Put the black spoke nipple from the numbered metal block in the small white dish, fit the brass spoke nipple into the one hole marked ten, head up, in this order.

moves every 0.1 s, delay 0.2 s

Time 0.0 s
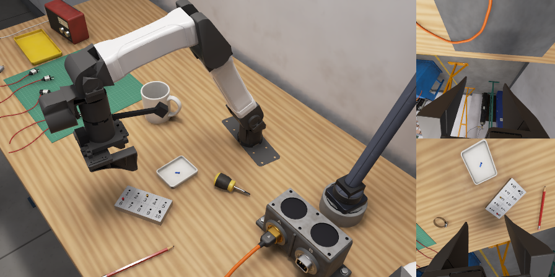C546 R456672409501600499547498412075 L525659279458588479546501411075

hold
R502499495500502502500
R505498486500504505489
R513500473499506507500
R522504458499508507469
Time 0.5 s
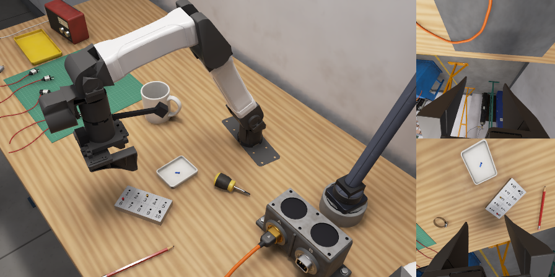C546 R456672409501600499547498412075 L525659279458588479546501411075

R529514449
R530527447500508505473
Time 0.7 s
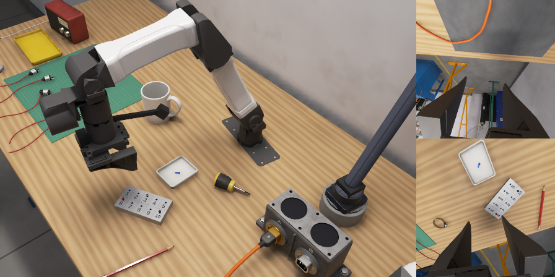C546 R457673407500600499546499411064 L525659279458588479546501411075

R527537456501507504500
R521540467501507503500
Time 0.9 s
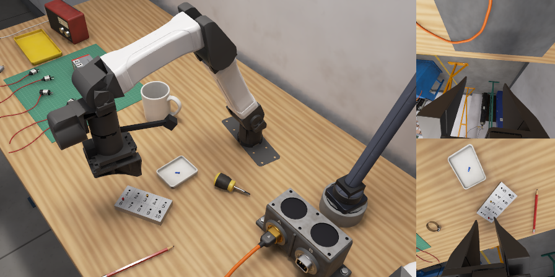C546 R462675400500600500545500411033 L525659279458588479546501411075

R514538479502505502500
R508534488502504501500
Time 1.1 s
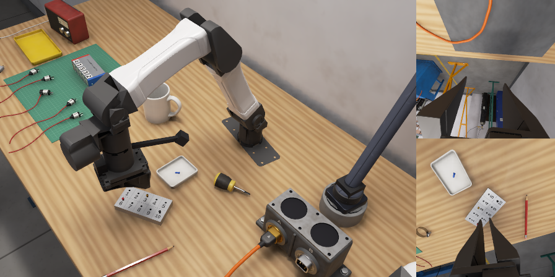C546 R468679393500600500545500411015 L525659279458588479546501411075

R504527494502503501500
R501519498503502500500
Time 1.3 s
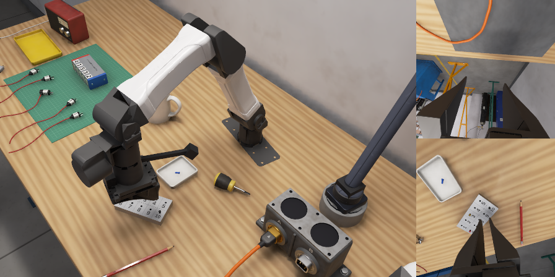C546 R472683390500600500543500410015 L525659279458588479546501411075

R499511499502501501500
R498504498500501501500
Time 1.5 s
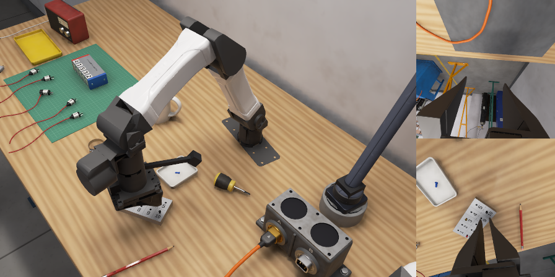C546 R473687389500600501543501410015 L525659279458588479546501411075

R498502498
hold
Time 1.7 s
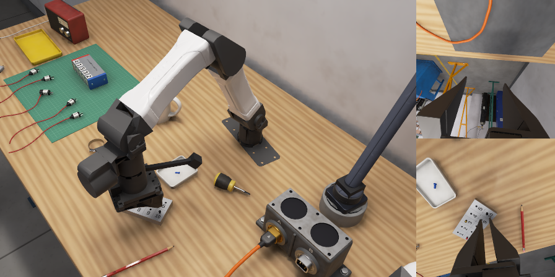C546 R473687389500600502542502409015 L525659279458588479546501411075

hold
R498502498
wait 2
R497511496499505501500
R497519494499508501500
R497525493499509501500
R499528495
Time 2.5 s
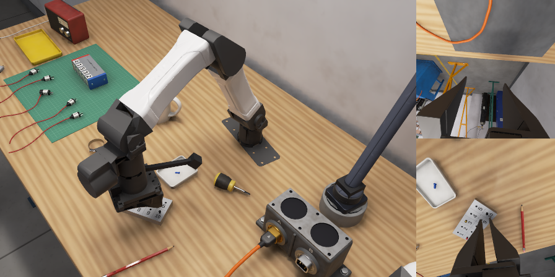C546 R473688389500600501541501409015 L525659279458588479546501411075

R500527496
R500524498501504500500
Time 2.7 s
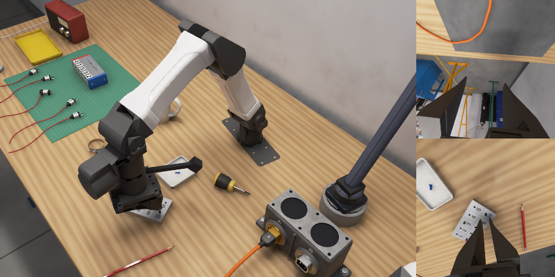C546 R473690388499600501538501408015 L525659279458588479546501411075

R500521499
R500518499501502499500
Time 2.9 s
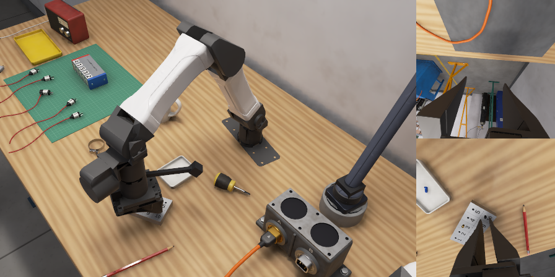C546 R473692388499600501536501407015 L525659279458588479546501411075

R501515500
hold
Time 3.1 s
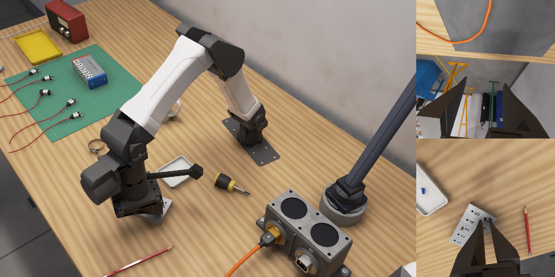C546 R473694388499600501536501407015 L525659279458588479546501411075

R501507500501501500500
R500503499
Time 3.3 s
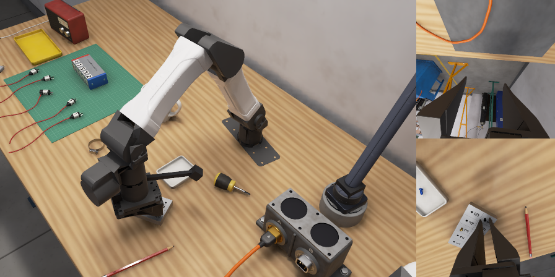C546 R473694388499600501536501407015 L525659279458588479546501411075

R500502499
R500502499500501500500
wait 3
R499502499500499500500
R499502500500497501500
hold
R499502500500498501485
hold
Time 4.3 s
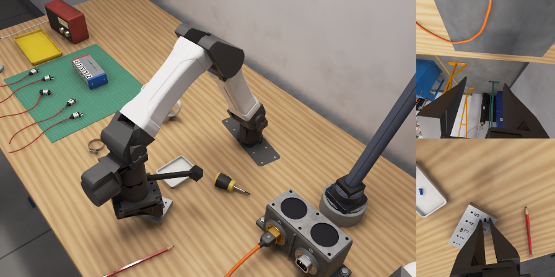C546 R473694388499600501536501407015 L525659279458588479546501411075

hold
hold
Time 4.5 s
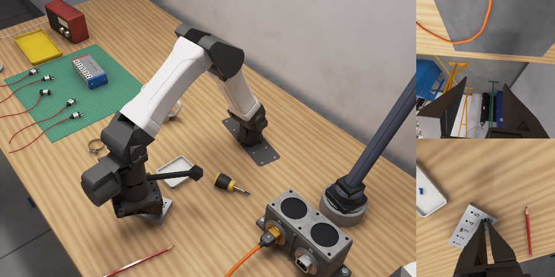C546 R473694388499600501536501407005 L525659279458588479546501411075

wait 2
R499502499500499500510
R499502499500499500508
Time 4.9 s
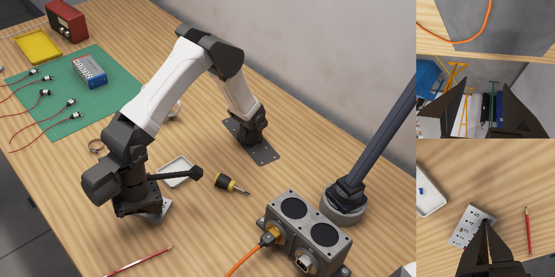C546 R473694388499600501536501407004 L525659279458588479546501411075

R499502500500498500500
R498502500500496501500
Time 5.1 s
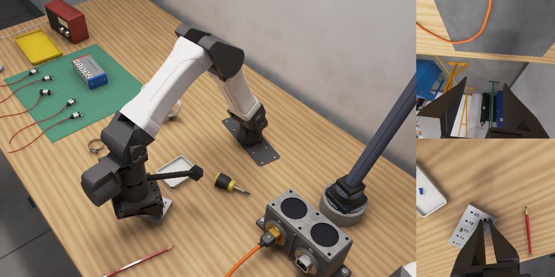C546 R473694388499600501536501407014 L525659279458588479546501411075

hold
R498502500500497501500
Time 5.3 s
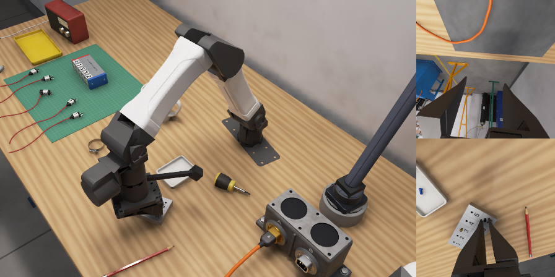C546 R473694388499600501536501407012 L525659279458588479546501411075

hold
hold
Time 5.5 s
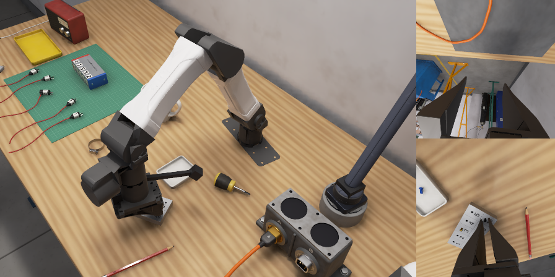C546 R473694388499600501537501407012 L525659279458588479546501411075

R499501499500499500488
hold
hold
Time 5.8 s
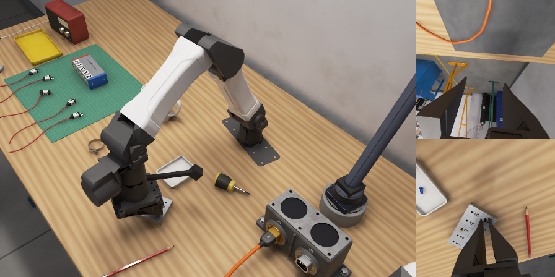C546 R473694388499600501538501407012 L525659279458588479546501411075

hold
hold
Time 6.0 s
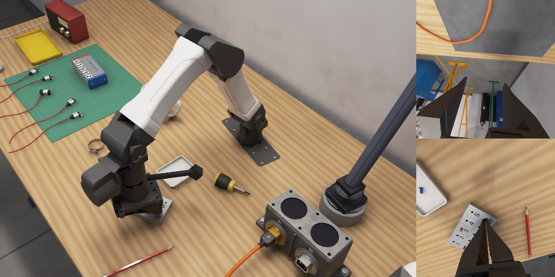C546 R473694388501600497532497405004 L525659279458588479546501411075

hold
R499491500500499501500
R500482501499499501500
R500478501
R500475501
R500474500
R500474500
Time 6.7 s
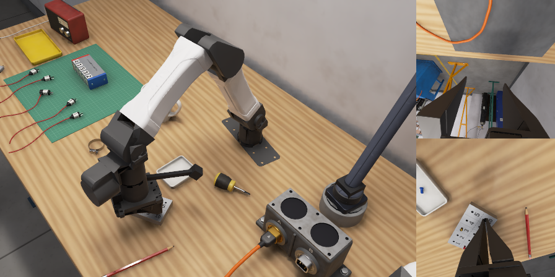C546 R473694388500600501537501407004 L525659279458588479546501411075

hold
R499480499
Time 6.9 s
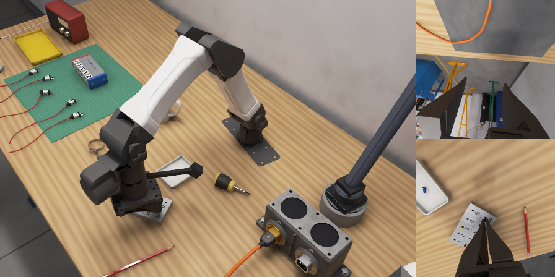C546 R473692388500600501537501407004 L525659279458588479546501411075

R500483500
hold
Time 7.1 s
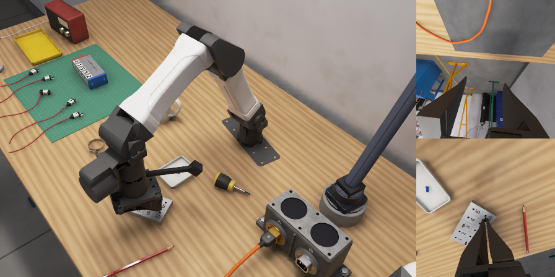C546 R473691388500600501537501407005 L525659279458588479546501411075

R500484500
R500479501498498502500
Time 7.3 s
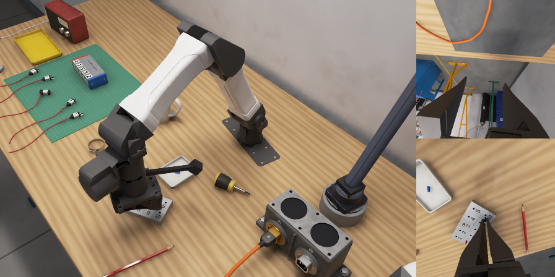C546 R473690388500600501537501407005 L525659279458588479546501411075

R500473504498497502500
R499474513495496503500
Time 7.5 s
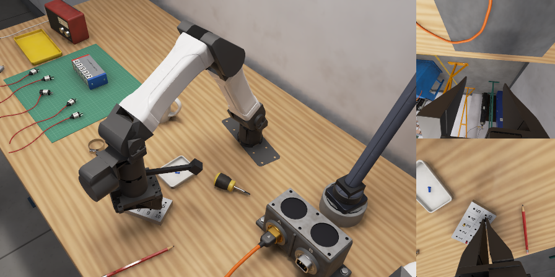C546 R474690388501600502537501407004 L525659279458588479546501411075

R499478526493495503500
R501484544493495503500
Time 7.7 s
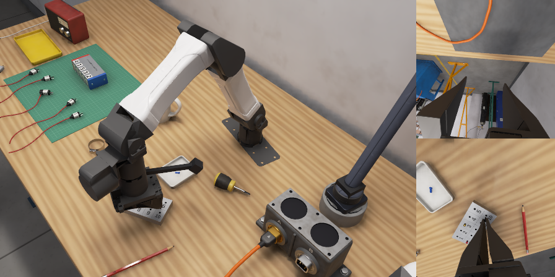C546 R474689389501600502538502407004 L525659279458588479546501411075

R505493560495494502500
R505500560
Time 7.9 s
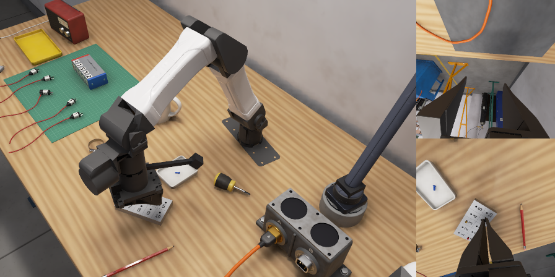C546 R473686390499600500539500408004 L525659279458588479546501411075

R503504551496494503500
R499512536495495504500
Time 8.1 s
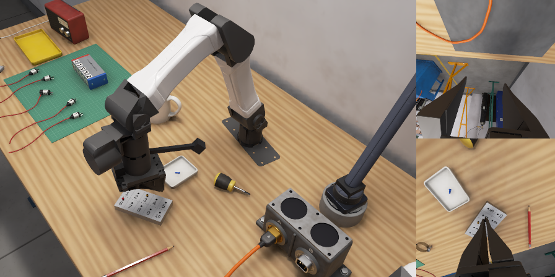C546 R474684400499600499539499408004 L525659279458588479546501411075

R496521522
R497531511496497502500
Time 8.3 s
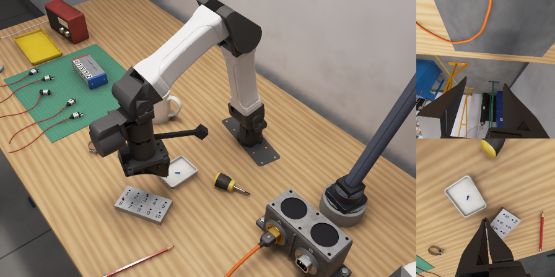C546 R476685410500600500540500408004 L525659279458588479546501411075

R499536504497498500500
R500532500498498499500
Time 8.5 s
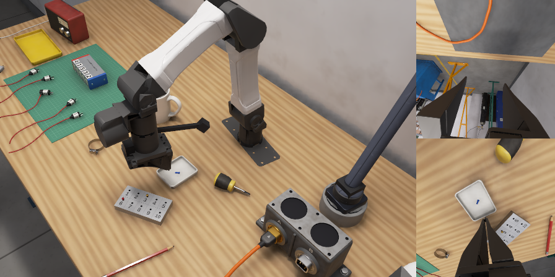C546 R477687415500600499540499408004 L525659279458588479546501411075

R500526499
R500520499499499498500
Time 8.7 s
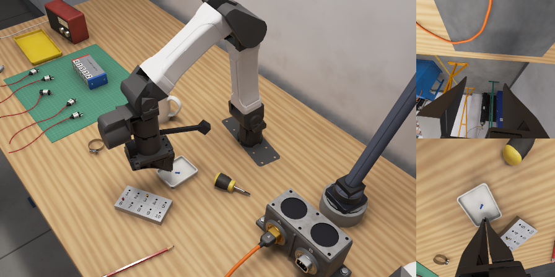C546 R478692417500600499541499409004 L525659279458588479546501411075

R500512500
R498505499499499499500
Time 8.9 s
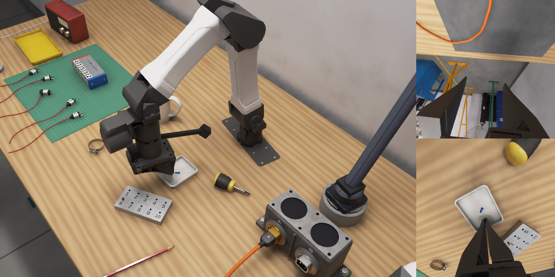C546 R478695417501600499541499409004 L525659279458588479546501411075

R497501499499499500500
R497501498
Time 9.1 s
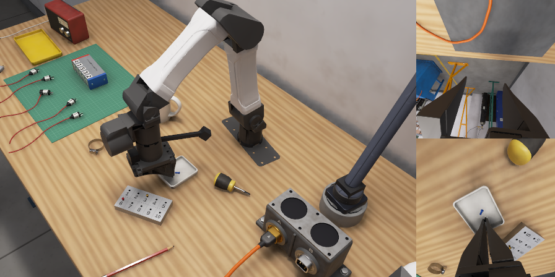C546 R478696417501600499541499409004 L525659279458588479546501411075

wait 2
R498501499500500500511
R499502500
hold
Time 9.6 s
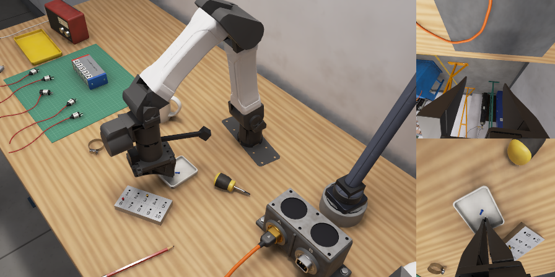C546 R478696417501600499541499409004 L525659279458588479546501411075

hold
hold
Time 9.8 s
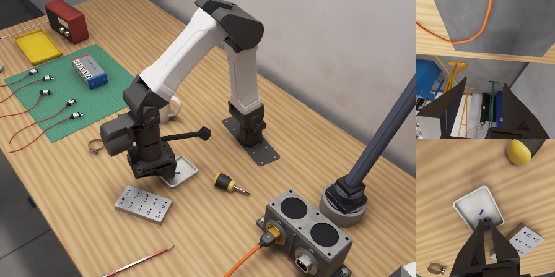C546 R478696417501600500541499409015 L525659279458588479546501411075

hold
R502489503500500499500
R504476505501500498500
R503465502502500499500
R497458495503501501500
R486465481503501501500
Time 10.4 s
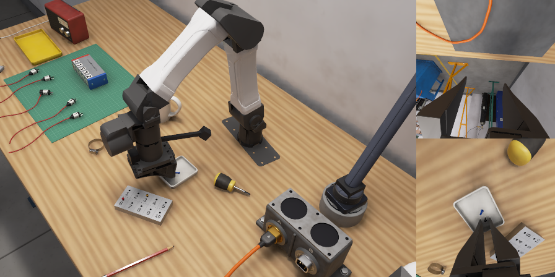C546 R479696418502600500541499409015 L525659279458588479546501411075

R478479468504501500500
R475494461
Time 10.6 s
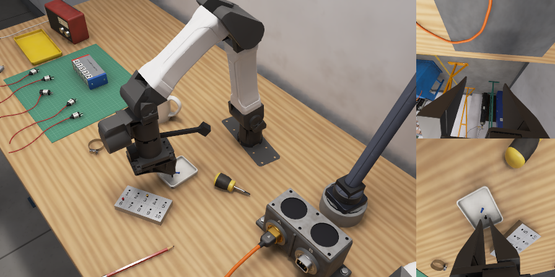C546 R478691417503600501542500409015 L525659279458588479546501411075

R475508460504501497500
R476515465502501500500
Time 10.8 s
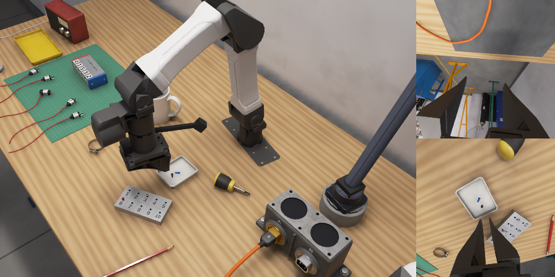C546 R474685413499600499542500409015 L525659279458588479546501411075

R476516470500501503500
R485518481500501502500
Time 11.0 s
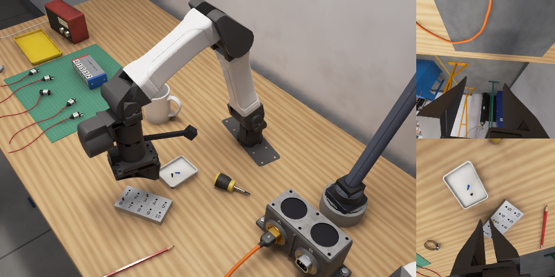C546 R469686405500600500542500409015 L525659279458588479546501411075

R493522491502501501500
R498519498502501500500
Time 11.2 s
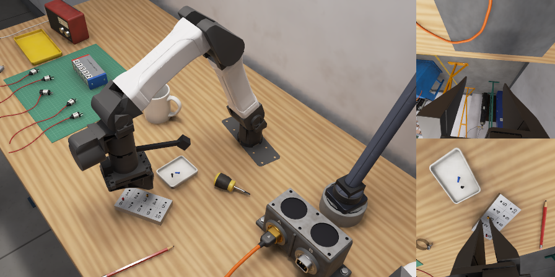C546 R466688401500600500543500410015 L525659279458588479546501411075

R499514500502501500500
R500507501501501500500
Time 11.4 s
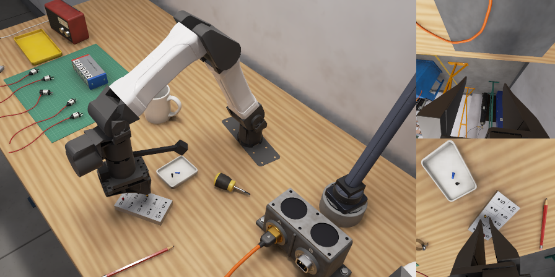C546 R465690399500600500543500410015 L525659279458588479546501411075

R499502501
R499501500500501500500
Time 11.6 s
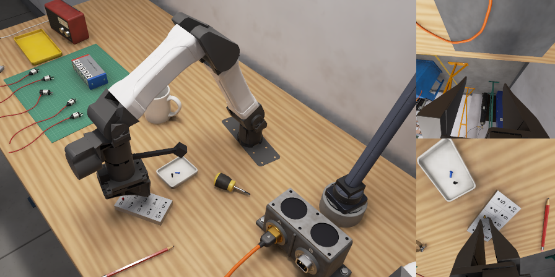C546 R465691399500600500543500410015 L525659279458588479546501411075

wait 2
R499510501501497500500
R499517502501495499500
R500520502
R500522503
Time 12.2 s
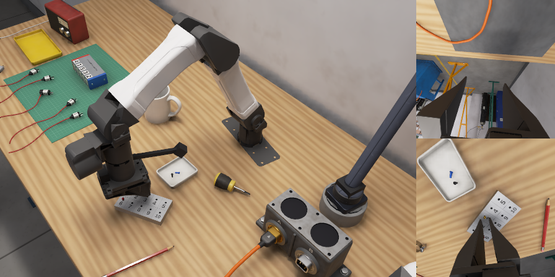C546 R465691399500600500543500410015 L525659279458588479546501411075

R501520502
R500517501
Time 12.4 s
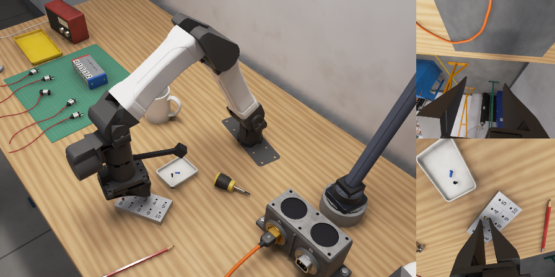C546 R465693400500600500544500410015 L525659279458588479546501411075

R500513501501498499500
hold
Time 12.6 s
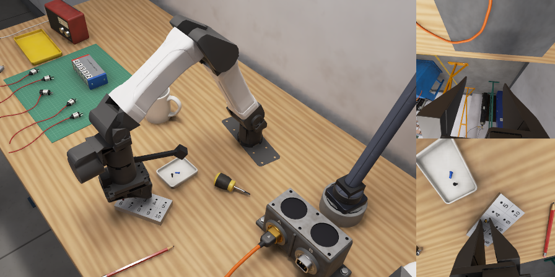C546 R466694400501600501545500411015 L525659279458588479546501411075

R500507501501499500500
R499503500
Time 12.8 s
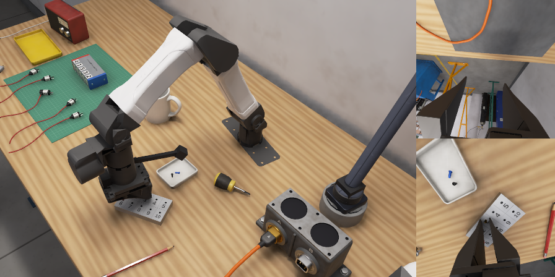C546 R465695400501600500545500411015 L525659279458588479546501411075

R499502500500499500500
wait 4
R499502500500499500485
hold
hold
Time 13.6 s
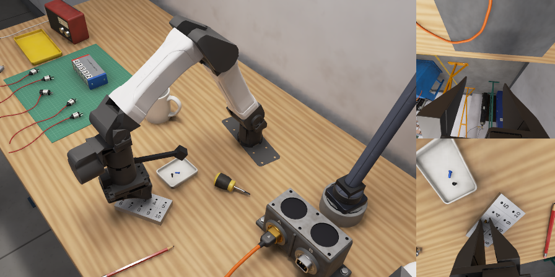C546 R465695400501600500545500411015 L525659279458588479546501411075

hold
hold
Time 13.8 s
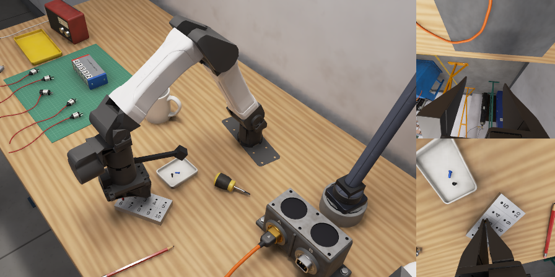C546 R465695400501600500545500411005 L525659279458588479546501411075

R500492500500499501500
R500483500
R500478501
R500475501
R499475500499500502500
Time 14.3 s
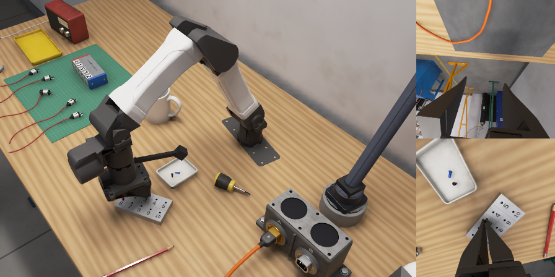C546 R466694400501600501545500411005 L525659279458588479546501411075

R500476500
hold
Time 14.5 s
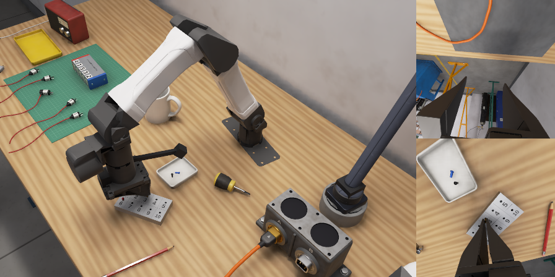C546 R465692400501600501545500411005 L525659279458588479546501411075

hold
hold
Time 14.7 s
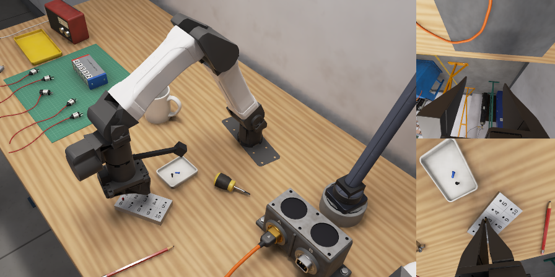C546 R466691400501600501545500411005 L525659279458588479546501411075

hold
R501482495498501503500
